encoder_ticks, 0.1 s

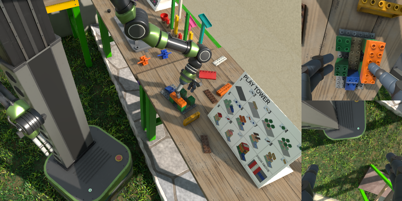R joints 1 -45 112 -1 -107 -1, 70 -224 882, 0 0 -100, 100 0 0, 126, tips 0 -75 146, 12 74 147, -12 74 147. L joints 40 19 46 25 -102 33, 412 427 836, 0 -6 -100, -25 -97 6, 67, tips 0 41 144, 12 -43 146, -12 -43 146. Torso joints 826. Base. Camera 823 -418 1942, -37 50 -79, 80 60 0
2064,1540,3317,2038,832,2032,126,0,-75,146,12,74,147,-12,74,147,2498,2269,2575,2333,890,2424,67,0,41,144,12,-43,146,-12,-43,146,826,0,0,2048

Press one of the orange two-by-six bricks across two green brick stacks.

2051,1539,3323,2046,825,2045,126,0,-75,146,12,74,147,-12,74,147,2485,2240,2609,2313,922,2435,70,0,43,148,12,-43,146,-12,-44,147,824,0,0,2048
